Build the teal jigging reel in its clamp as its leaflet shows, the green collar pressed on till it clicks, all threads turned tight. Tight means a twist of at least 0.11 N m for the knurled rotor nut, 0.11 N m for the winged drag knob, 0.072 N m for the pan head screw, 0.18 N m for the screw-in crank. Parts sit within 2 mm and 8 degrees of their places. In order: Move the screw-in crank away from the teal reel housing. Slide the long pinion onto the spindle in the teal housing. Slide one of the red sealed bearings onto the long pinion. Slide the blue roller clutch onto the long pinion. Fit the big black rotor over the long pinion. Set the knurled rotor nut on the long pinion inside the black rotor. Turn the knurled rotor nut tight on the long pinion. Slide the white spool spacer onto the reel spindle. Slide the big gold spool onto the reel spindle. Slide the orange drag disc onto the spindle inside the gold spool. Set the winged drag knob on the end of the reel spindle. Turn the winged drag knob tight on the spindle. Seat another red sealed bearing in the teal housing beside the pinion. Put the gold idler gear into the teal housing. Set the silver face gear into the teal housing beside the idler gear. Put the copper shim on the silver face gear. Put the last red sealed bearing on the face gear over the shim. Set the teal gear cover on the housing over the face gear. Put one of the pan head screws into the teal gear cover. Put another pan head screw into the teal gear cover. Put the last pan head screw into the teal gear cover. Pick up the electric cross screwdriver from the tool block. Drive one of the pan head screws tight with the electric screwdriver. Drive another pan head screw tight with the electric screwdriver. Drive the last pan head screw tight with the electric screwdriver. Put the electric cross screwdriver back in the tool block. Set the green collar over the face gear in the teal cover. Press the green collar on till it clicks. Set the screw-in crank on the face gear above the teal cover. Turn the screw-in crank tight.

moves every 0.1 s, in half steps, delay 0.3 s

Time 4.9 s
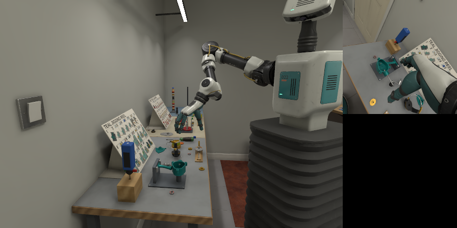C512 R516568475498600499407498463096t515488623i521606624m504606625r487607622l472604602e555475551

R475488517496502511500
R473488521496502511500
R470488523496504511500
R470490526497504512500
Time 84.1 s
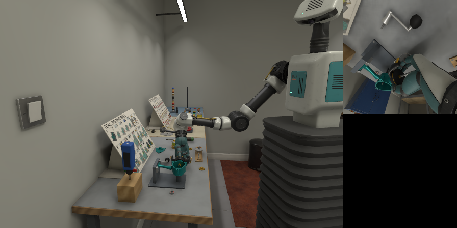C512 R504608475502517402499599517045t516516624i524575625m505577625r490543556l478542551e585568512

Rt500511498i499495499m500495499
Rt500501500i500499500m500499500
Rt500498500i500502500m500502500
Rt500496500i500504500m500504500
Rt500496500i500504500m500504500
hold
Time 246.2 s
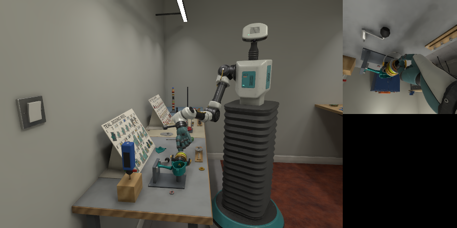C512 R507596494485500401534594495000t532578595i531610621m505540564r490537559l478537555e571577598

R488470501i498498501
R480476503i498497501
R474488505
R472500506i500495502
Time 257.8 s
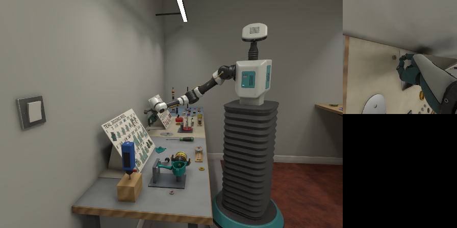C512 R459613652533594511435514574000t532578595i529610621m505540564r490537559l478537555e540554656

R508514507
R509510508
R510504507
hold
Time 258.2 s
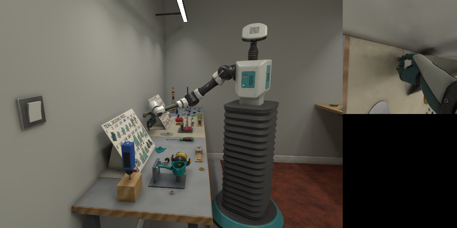C512 R457618653533594511434514574000t532578595i529610621m505540564r490537559l478537555e540556651

Ri500499501
R509500505
hold
hold
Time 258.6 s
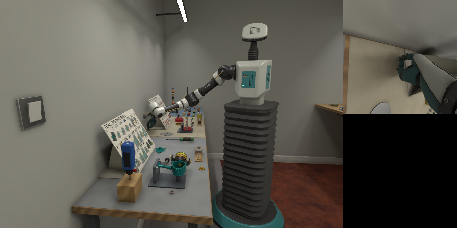C512 R457619653532594511434514574000t532578595i529611621m505540564r490537559l478537555e540557650

R523500497
R536500488
R547498482
R547498482i501497501
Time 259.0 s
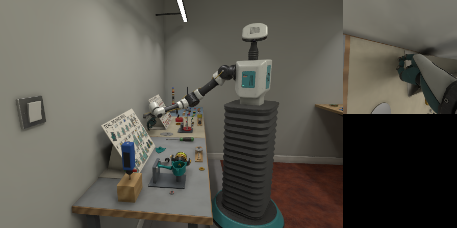C512 R457619652532594511434513574000t532578595i528611621m505540564r490537559l478537555e540557651

R544498481
R543498480i501497501
R543498480i501496501
R543498480
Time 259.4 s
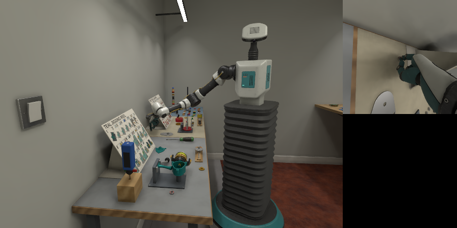C512 R465619647531594512434513574000t532578595i529612621m505540564r490537559l478537555e544558657

R541498481i501495501
R541500481
R543500480i500497501
R541498481
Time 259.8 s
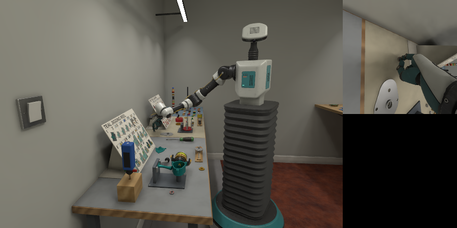C512 R471619642532594512434513574000t532578595i529609621m505540564r490537559l478537555e547560660

R528496491
R516490501
R506466505i499499501
R506442508
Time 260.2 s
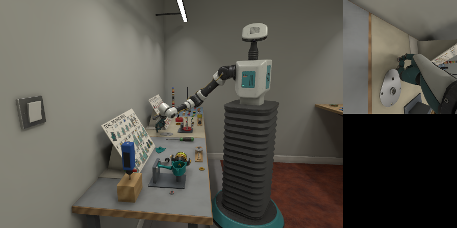C512 R477619638532594511434513574000t532578595i529608621m505540564r490537559l478537555e550561662

R505432509i500502500
R506442511i500503499
R506464511i500502499
hold
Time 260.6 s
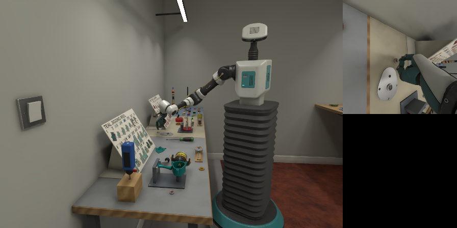C512 R478611638532594511434514574000t532578595i529608622m505540564r490537559l478537555e547554666

hold
hold
Rt500498502i499500500
Rt499484516i496499501m501501502
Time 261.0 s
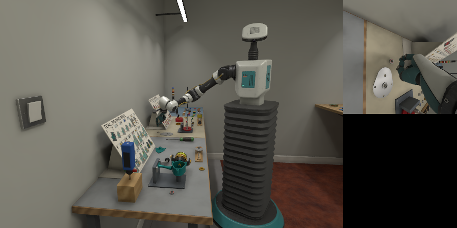C512 R478607638533594511435514574000t532578595i529610621m505540564r490537559l478537555e545551669

Rt494457529i491498502m501501505r500501501l500500501
Rt489432527i491497502m501501506r500501503l501500501
Rt486432513i492496502m500502507r500502506l501501504
Rt488451500i495497501m500502505
Rt493475495m500502504
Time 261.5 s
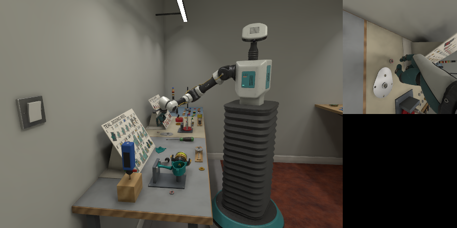C512 R478607638533594511435514574010t529550619i522609623m506541567r490538560l478537555e545551668

Rt497490497
Rr500501501l500501501
R501496514499504508500t500514501i500489502
R496502524498514517500t500516500
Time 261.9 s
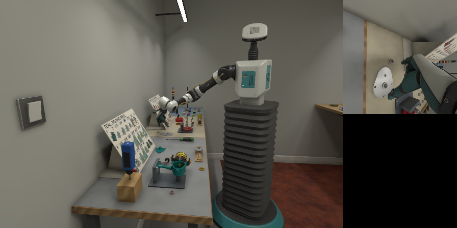C512 R478607638533594511435514574069t516490624i515605624m506543574r490540565l479538559e545551668

R490506530496524524500t500514497i500487499
R488508534495528526500t500509492i500490493
R487506533496526528500t501512484i500489486
R487506533496526528500t501510486i501489484
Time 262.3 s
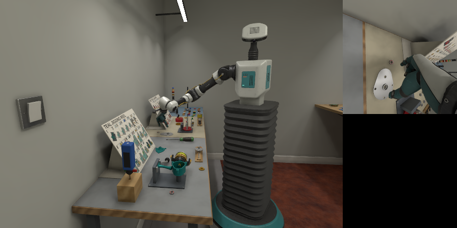C512 R476608639527596509438511578051t515502624i515594626m506543574r490540566l478539560e545549670

R489508531496526528500t500511491i501490490
R489508531496528528500t500509497i501490496
R494506528497522522500t500506498i501494497m500500499r500500499l500500499
Rt500501500i500496500m500501500r500499500l501500500
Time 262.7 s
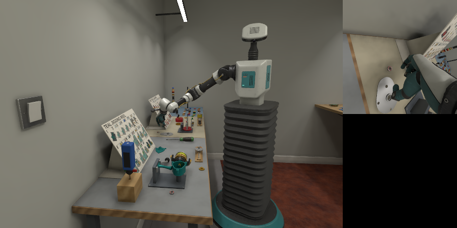C512 R472611643511599503452503588029t517516608i516578610m506543574r490540566l478539560e546548672

Rm500501500
Rt501500500m500500501r500500501
Rt501503499i501495499m500499500r500501500
Rt501512496i502488495m500500497r500501498l500500498
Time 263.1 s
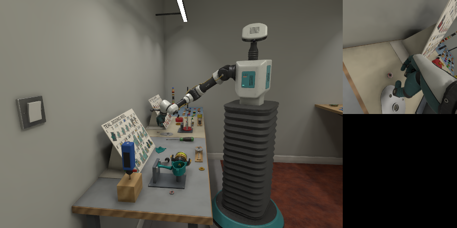C512 R469613646500600501463499593019t516523606i517570607m506544574r490540566l479539559e547549673

Rt500501500i500501500m500500499r499500500l499500500
Rm500500501r500500501
R506492508l500500501
hold
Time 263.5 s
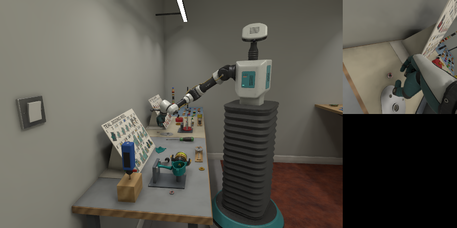C512 R469613646500600501463499593008t517529604i518562605m506544572r490541565l479539559e547549673

hold
R505494509
hold
R505500509
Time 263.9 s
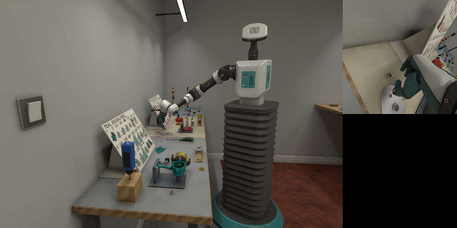C512 R469613646500600501463499593016t517525606i517569608m506543574r490540566l478539560e547549673

R496522511
R488546514498502501500
R489552511
R496544508
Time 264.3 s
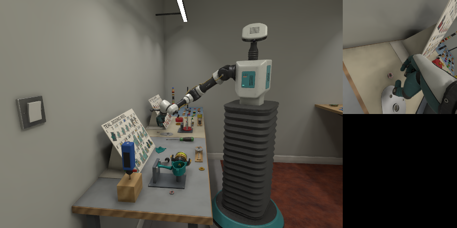C512 R468614646500600501463499593017t517525606i517569608m506543574r490540566l478539560e548552671

R502530506
R505522506
R505514506
R505508506
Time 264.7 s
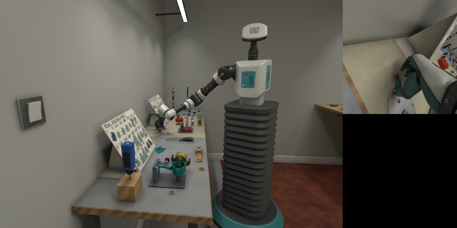C512 R466624647500600500463500593017t517525606i517569608m506543574r490540566l478539560e550560663

hold
hold
hold
Rt500505500i500495500
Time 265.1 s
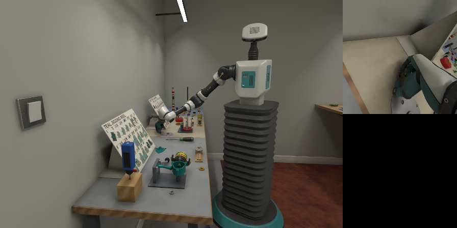C512 R466626647500600500463500593017t517525606i517569608m506543574r490540566l478539560e551562661

hold
Ri500495500
Ri501495500
Rt500501500i501495500
Rt500502500i501495500
hold
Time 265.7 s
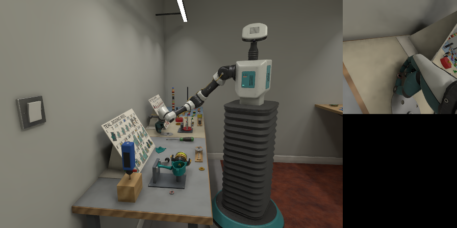C512 R466626647500600500463500593009t517530606i518564608m506543574r490540566l478539560e551562661

Rt500501499i500498498m500500499r500500499
Rt501503498i501496497m500500497r500500497l501500497
hold
Rt500504499i500495498m500500497r500500497
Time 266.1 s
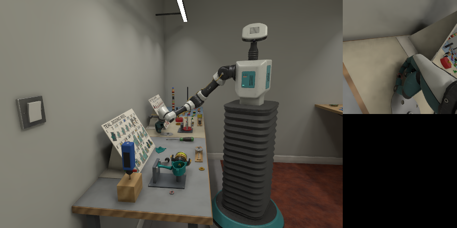C512 R466626647500600500463500593007t517530606i518560609m506543574r490540566l478539560e551562662

Ri500494498m500500497r500500497l501500497
Rm500500497
Ri501494497m500500497r500500497l500500498
Rm500500497r499500497l500500498
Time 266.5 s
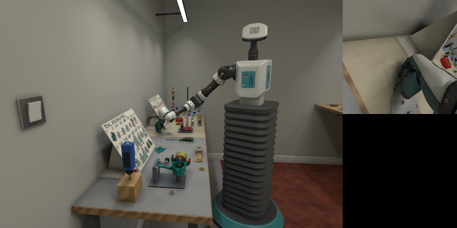C512 R466626647500600500463500593006t518532606i518561608m506543570r490540563l479539557e551562662

hold
Rm500500497r500501497l500501498
R506492505
R506486505
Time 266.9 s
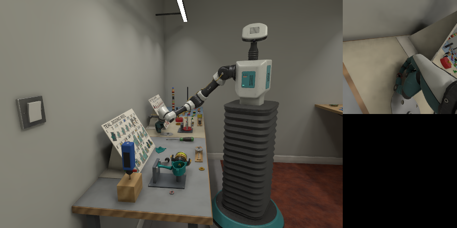C512 R466626647500600500463500593006t518532606i518561608m506544566r490540559l479539554e551562662

R504466499498496501500m500501498r499501499l500501499
R500442490498492501500
R495426471498482501500
R497428450497472502500m500501500r500502499l500501500
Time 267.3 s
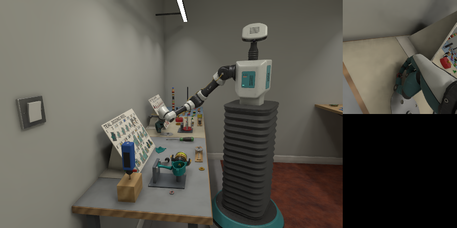C512 R466625647500600500463500593006t518531607i518561608m506544564r490541557l479540552e551560663

R496438432496464501500
R498446426494460502500
R497452424493460500500
R500458424493460500500
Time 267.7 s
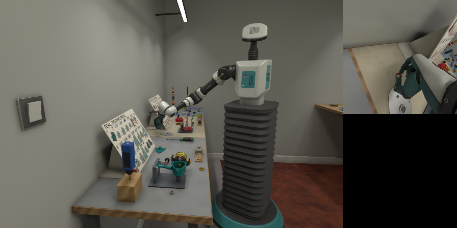C512 R465613638500600498450501586006t518531607i518560608m506545563r490543556l478542551e548555667

R502464433494464502500
R502472448495470504500
R503480468497480502500
hold
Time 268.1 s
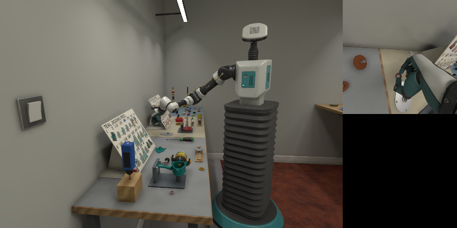C512 R464604622501600495428505569006t518531607i518560608m506545563r490543556l478542551e547557663

hold
hold
R505496509
hold
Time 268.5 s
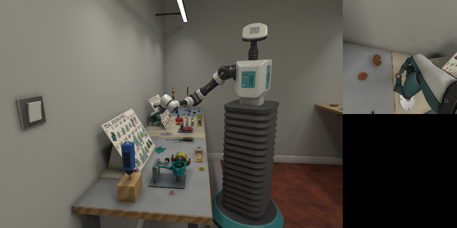C512 R463602615501600493420505560006t518531607i518560608m506545563r490543556l478542551e547558661

Rt499504497i501495498 B501501500
B504506498
B508512496
B513519494
B517525492
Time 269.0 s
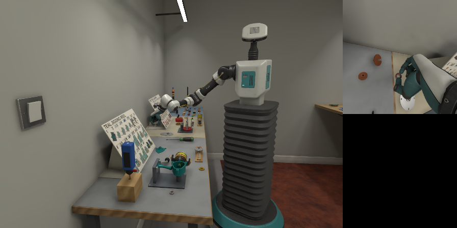C512 R463601615501600493420505560006t518532607i518560608m506545563r490543556l478542551e547558660

B521531490
B525536488
B529542487
B532546485
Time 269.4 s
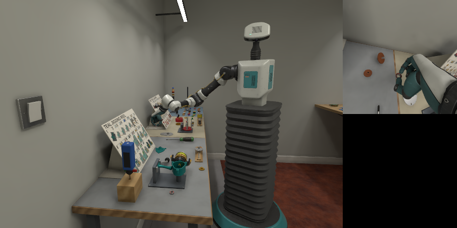C512 R467601608501600493422505562006t517532607i518561609m506545563r490543556l478542551e552559650

B534549484
B536552483
R505498509 B539555482
B540557482
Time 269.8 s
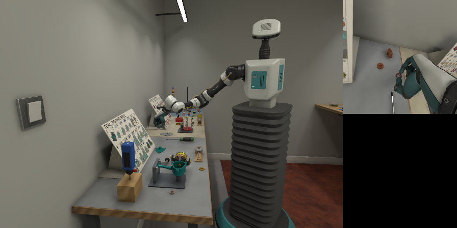C512 R474601594501600493424505565006t517532607i518561609m506545563r490543556l478542551e561558631

B540558481
R489504483 B541558481
R488506484 B542559481
R493502488500498500500 B541558482
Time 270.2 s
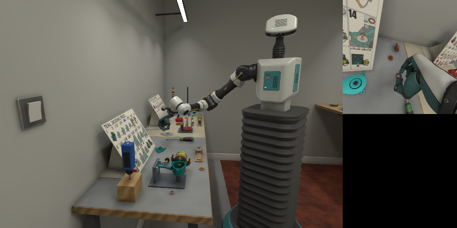C512 R484601577499600492428505569006t517532607i518561609m506545563r490543556l478542551e571561603

B540556482
B538554482
B535550483
B533548485
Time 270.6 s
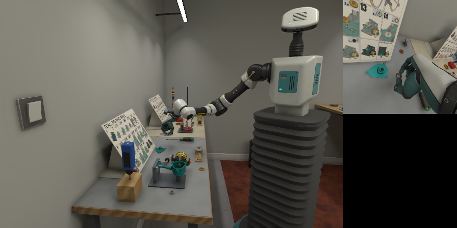C512 R489602553500600493432505573006t517532607i518561609m506545563r490543556l478542551e579562575

B529543486
B526539487
B523533489
B519528491
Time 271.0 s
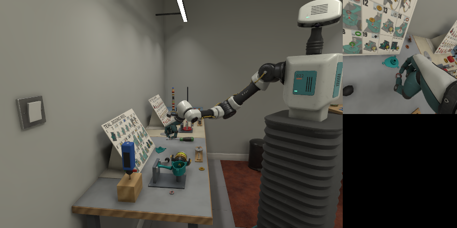C512 R494602536499600493435505576006t517532607i518561609m506545563r490543556l478542551e585562554

B515522493
B511515495
B506509497
hold
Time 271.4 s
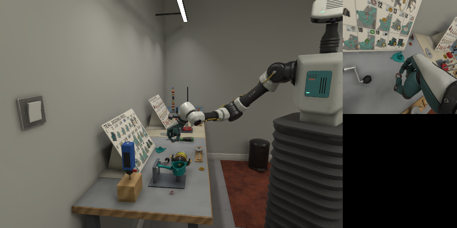C512 R497602524499600493437505578006t517532607i518561609m506545563r490543556l478542551e588562541

hold
hold
hold
hold
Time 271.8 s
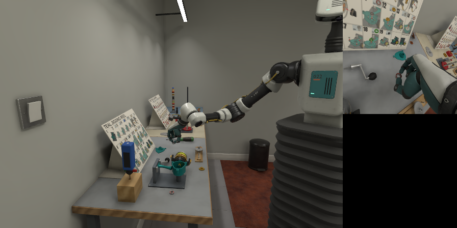C512 R498602522499600493438505578006t517532606i518561609m506545563r490543556l478542551e588562539

hold
hold
hold
hold
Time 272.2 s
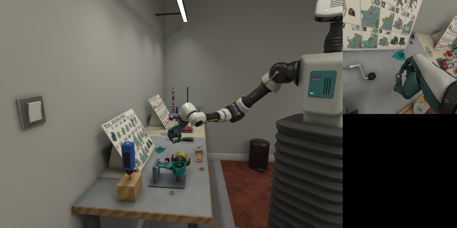C512 R498602522499600493438505578006t517532606i518561609m506545563r490543556l478542551e588562538

R484494459500484500500
R466490417501468502500
R456490387501458502500
R454490384501458502500
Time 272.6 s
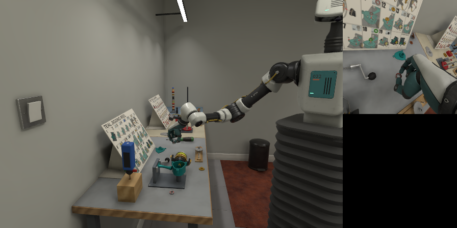C512 R497602520499600493436505576006t517532606i518561609m506545563r490543556l478542551e588563536

R455490386503458500500
R456488387504458502500
R458488386505460504500
R459488385505460504500
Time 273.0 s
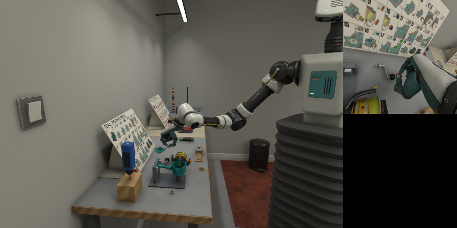C512 R488600498501600493417505555006t517532606i518561609m506545563r490543556l478542551e583569515

R462486382505460504500
R465486388505462504500
R473488410504470502500
R481490436504478502500
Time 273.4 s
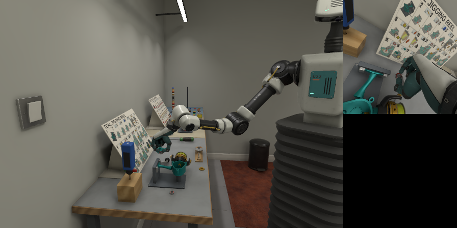C512 R479599475501600497405502530006t517532606i518561609m506545563r490543556l478542551e577567494

R493492468
hold
R504496499498500501500
hold
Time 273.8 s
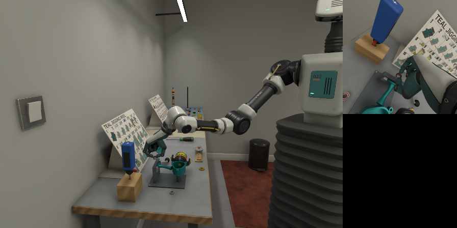C512 R474597461500600500401500515006t517532606i518561609m506545563r490543556l478542551e574562483

R503496500
R504506502491500502500
R504522505478498504500
R505532506471498505500
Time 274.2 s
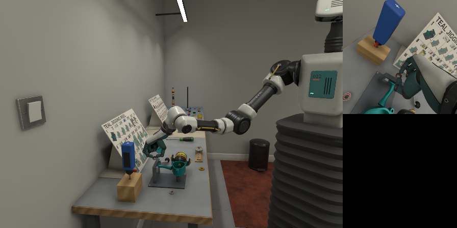C512 R474597461500600500401500515006t517532606i518561609m506545563r490543556l478542551e574562483

R505528506474498505500
R504520502481500502500
R503512500
hold
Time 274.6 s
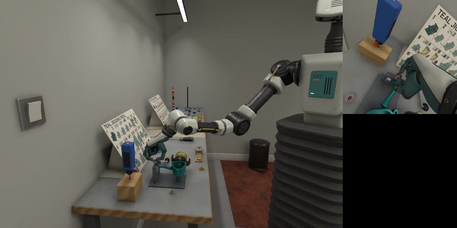C512 R475603462497599484401500513006t517532606i518561609m506545563r490543556l478542551e577566490

R504504499500500500500
hold
hold
Rt499502498i501495498
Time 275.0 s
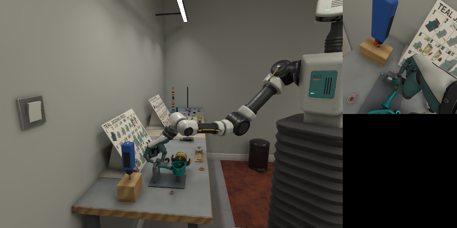C512 R474604462497598480401499514006t517532606i518561608m506545563r490543556l478542551e577566492

Rt500501499i500498499
Rt500499500i500501500
Rt500496501i500503500
Rt500494500i500505500
Rt500496500
Rt500499500i499503500m500499504r500499502l500499501
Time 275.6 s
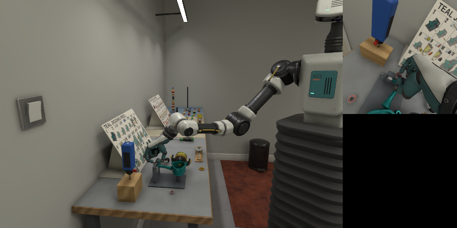C512 R475605462497598480401500514008t517531606i518562608m506545563r490543556l478542551e577567492

Rm500499506r500498506l501498505
R503494500m500500506r500499504l500499503
R503484500m500500506r500497504l501499505
R502470499502500499500m500499505r500498504l501499504
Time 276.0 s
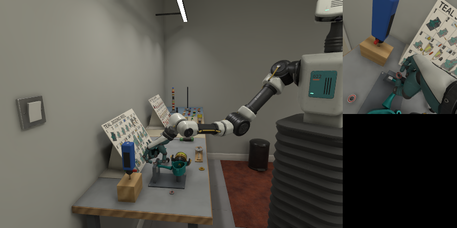C512 R475605462497598480401500514013t517527607i517566608m506544566r490542558l478541553e577567492

R502454496512500493500m500499504
R501446492522498486500r500500502
R503448488525498480500r500500502l500500501
R504454489524498482500
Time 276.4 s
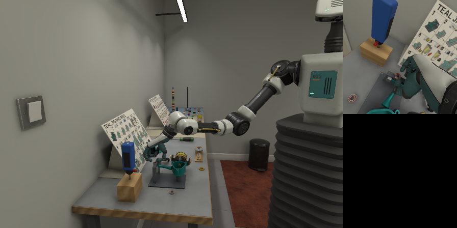C512 R475601462499598483401501514013t517527607i517567608m506543573r490539564l479539558e576565490

R504470495r500501501
R503484498506500495500
R504496502
hold
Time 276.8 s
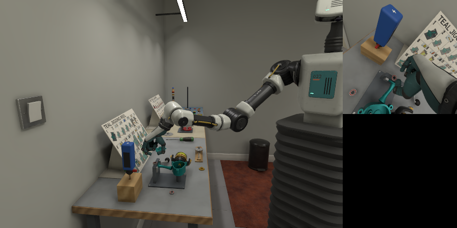C512 R475593460510599497401510513013t517527607i517567608m506543574r490540566l479539559e570557482

hold
hold
hold
R503492500
hold
